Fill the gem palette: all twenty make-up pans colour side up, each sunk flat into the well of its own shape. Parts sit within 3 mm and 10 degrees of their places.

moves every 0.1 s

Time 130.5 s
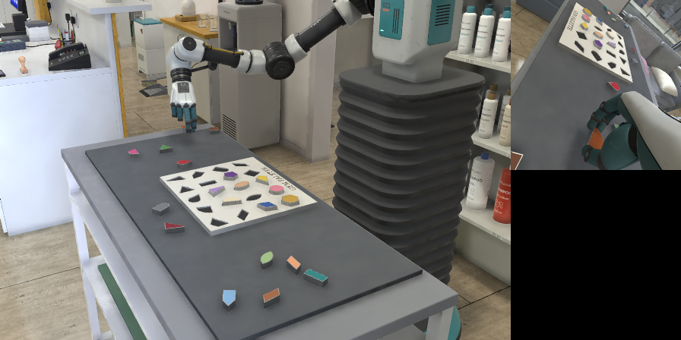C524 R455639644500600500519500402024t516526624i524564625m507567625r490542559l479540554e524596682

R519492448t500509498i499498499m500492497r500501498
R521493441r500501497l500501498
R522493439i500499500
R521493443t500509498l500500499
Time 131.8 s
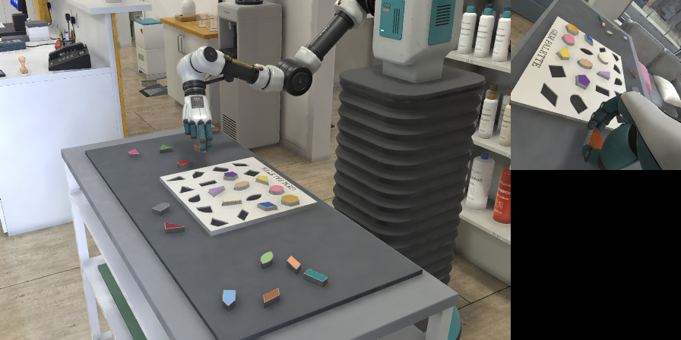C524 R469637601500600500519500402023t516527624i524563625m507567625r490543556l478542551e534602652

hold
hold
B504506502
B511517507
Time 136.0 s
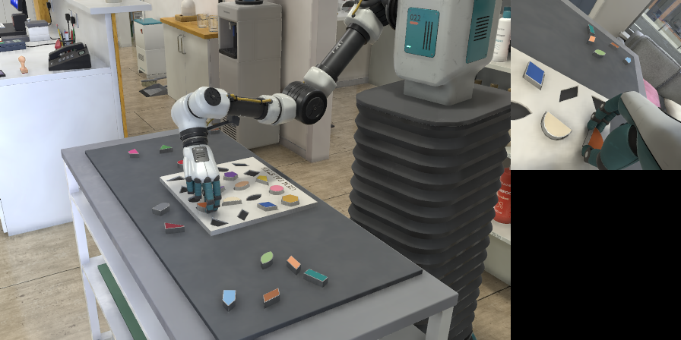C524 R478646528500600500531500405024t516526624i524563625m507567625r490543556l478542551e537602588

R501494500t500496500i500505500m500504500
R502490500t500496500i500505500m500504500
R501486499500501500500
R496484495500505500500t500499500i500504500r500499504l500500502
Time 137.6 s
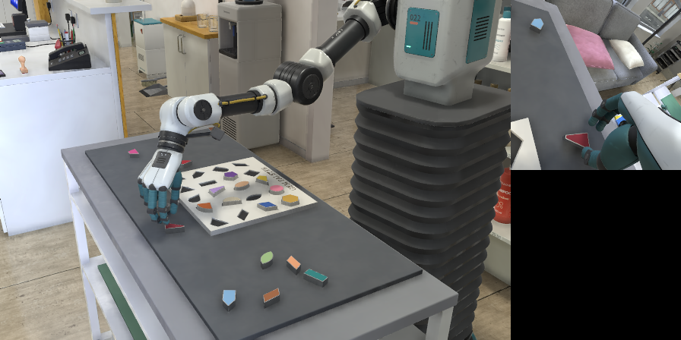C524 R457641508501600500463500407031t515524624i524570625m507570625r490540566l479539560e532584571

hold
R501503501
R502508501
R502512501
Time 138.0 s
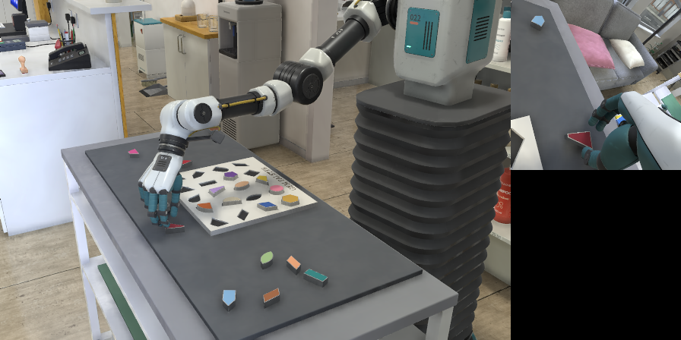C524 R457644508500600500463500407031t515524624i524570625m507570625r490540566l479539560e532584571

R502512500t500505500i500495500m500495500
R501508500t500510500i500491500
R501504500t500504500i500496500m500495500
Rt500504500i500496500m500495500
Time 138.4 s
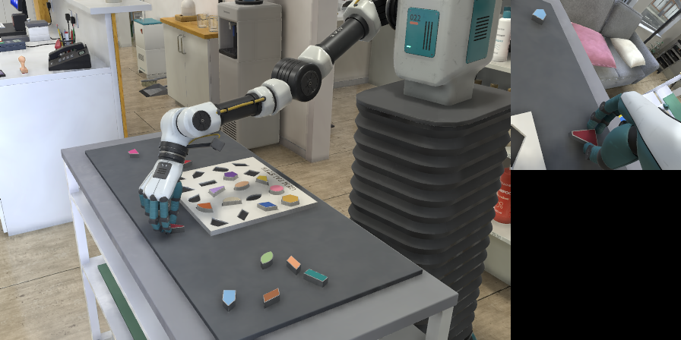C524 R457648508500600500463500407019t515530624i524564625m507564625r490540566l479539560e531582571

R502500500t500501500i500499500m500499500
Rt501506498i499497499m499498498r500500498l500501498
Ri499498499r500500497l500500497
Rt501506498i499496499m500497499
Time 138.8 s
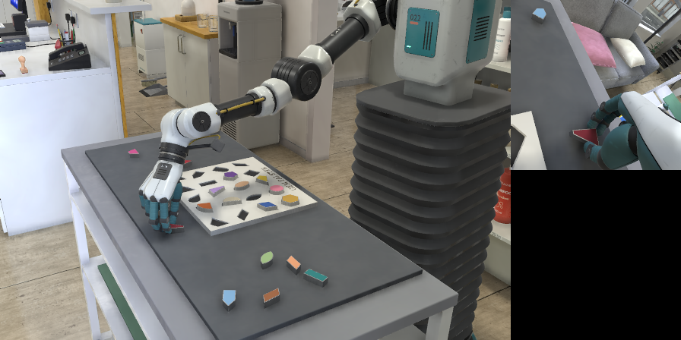C524 R457648508500600500463500407016t515532623i523563625m506562624r490540564l479539558e530582570

Rt500505499r500500497l501500497
R502498501t500506499i500495499r500500497
Rt501508498i499494498m500497499l501501498
Rt501509498i499495499r500500497l500500498
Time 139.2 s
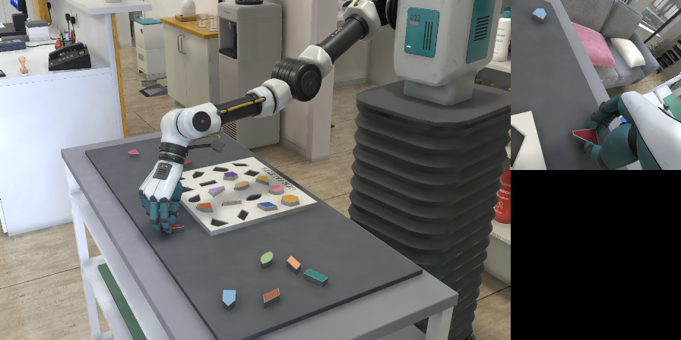C524 R457648508500600500463500407015t515532624i524562625m506561624r490540561l479540555e531582571

R502496501l500500498
R502492501r500501497l500500498
R502488500500500501500
R502485500
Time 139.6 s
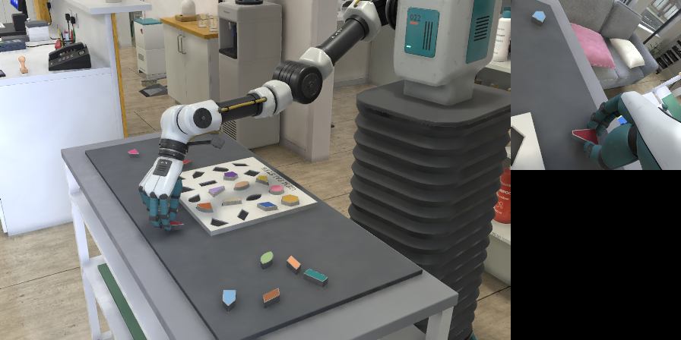C524 R457645508500600500463500407014t515532624i524563625m506561624r490541558l479540553e531584571

R502483501500502500500t501508498i499494498r499501499l500501499
R501482505500505500500
R502485510500511500500
R502488516500518500500r500501499l500501499
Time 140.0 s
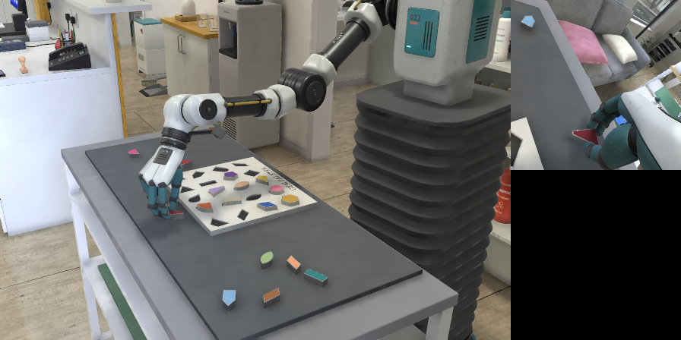C524 R457639511500600500454500411014t515532624i524563625m506561624r490541557l478541552e534589573

R501491522500525500500
R500492527500532500500r500501499l500501499
R501493530500536500500t502510497i499494498m500496498r500501499
R501494531500538500500t502512497i499493498
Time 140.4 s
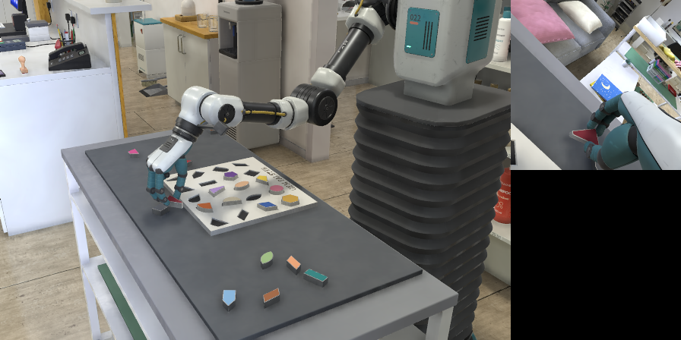C524 R457637522500600500420500440014t515532624i524562625m506561624r490543556l478542551e542600577

R501494531501538500500m500495498
R500495531501538500500
R500496531501538500500i499492498
R500498532500538500500
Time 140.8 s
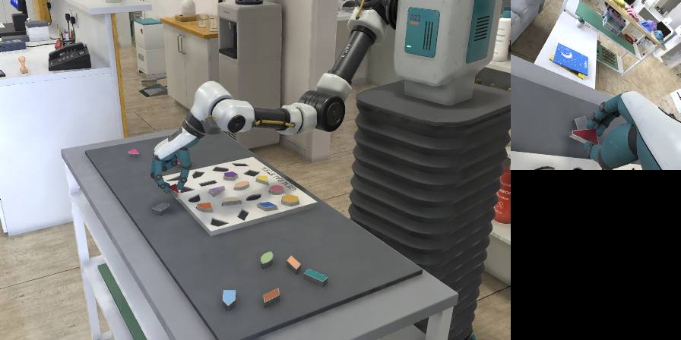C524 R457636535500600500401500489014t515532624i524562625m507561624r490543556l478542551e547605579

R500498531501538500500
R500499531501538500500
R500498531501538500500
R500499532501537500500
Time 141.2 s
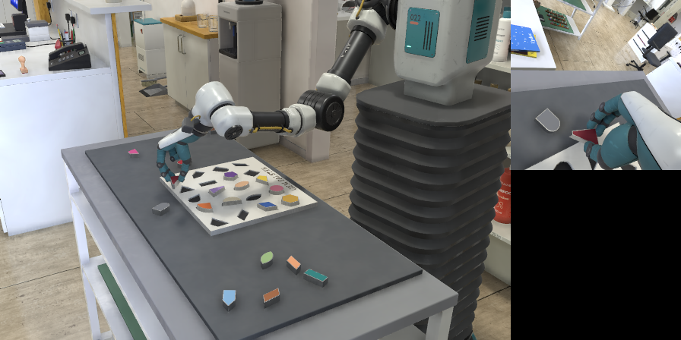C524 R456636548500600500409500541014t515532624i524562625m507560624r490543556l478542551e547604579

R500498531500537500500
R500498531500538500500
R500498532500538500500
R500498532501538499500
